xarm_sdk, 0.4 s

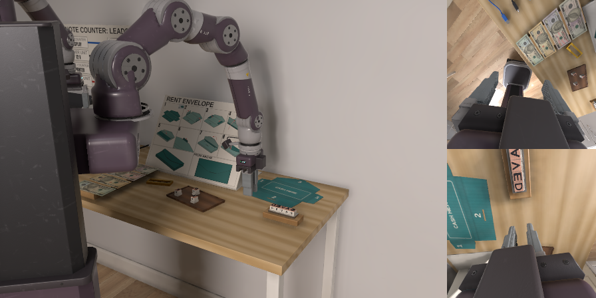R 291 -531 67, 0 -1 -100, -79 61 -1, 24. L 488 9 290, 0 0 -100, 0 -100 0, 94. Base. Camera -897 -263 614, 94 -15 -32, -16 -99 -1
right.set_servo_cartesian([291.1, -531.0, 67.4, -179.6, -0.7, -127.5])
right.set_gripper_position(217)
left.set_servo_cartesian([487.7, 9.3, 290.1, -179.9, 0.1, 0.0])
left.set_gripper_position(850)
base.move(0.0, 0.0, 0.0)

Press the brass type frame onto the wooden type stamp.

right.set_servo_cartesian([376.1, -439.7, 66.7, -179.6, -0.2, -123.1])
right.set_gripper_position(452)
left.set_servo_cartesian([487.8, 9.6, 290.1, -180.0, 0.1, 0.0])
